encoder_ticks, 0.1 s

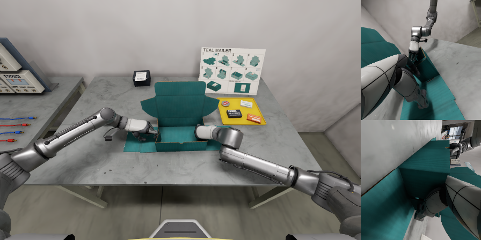R joints 24 43 -59 108 7 -31 -24, 615 -118 27, 78 -6 -63, 3 100 -5, 0, tips 17 36 121, 21 50 119, 7 49 68, -11 47 60. L joints 31 52 -43 103 105 -52 -61, 543 156 44, 1 -35 -94, -4 94 -35, 26, tips 15 -21 122, 17 -79 123, 7 -47 80, -11 -43 71. Torso joints 795. Base. Head 0 49. Camera 129 2 671, 66 0 -76, 0 -100 0
2323,2536,1374,3279,2126,1692,1773,0,17,36,121,21,50,119,7,49,68,-11,47,60,2395,2636,1560,3218,3248,1457,1360,26,15,-21,122,17,-79,123,7,-47,80,-11,-43,71,795,0,0,2048,2048,2606

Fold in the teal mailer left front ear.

2305,2524,1382,3258,2105,1714,1769,0,19,57,113,24,36,111,7,49,68,-11,47,61,2405,2614,1530,3252,3187,1492,1425,27,15,-20,122,16,-81,124,7,-47,79,-10,-44,71,794,0,0,2048,2049,2606
